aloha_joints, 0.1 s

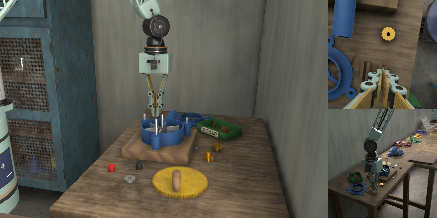R joints -35 35 116 0 29 125, 580 390 36, 0 0 -100, -100 0 0, 2. Torso joints 30. Base. Camera 877 -734 407, -22 93 -30, 97 23 1
[-0.617, 0.610, 2.030, 0.001, 0.503, 2.183, 0.01, 0.030, 0.000, 0.000, 0.000]

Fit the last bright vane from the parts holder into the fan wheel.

[-0.615, 0.602, 2.028, 0.001, 0.512, 2.177, 0.00, 0.030, 0.000, 0.000, 0.000]
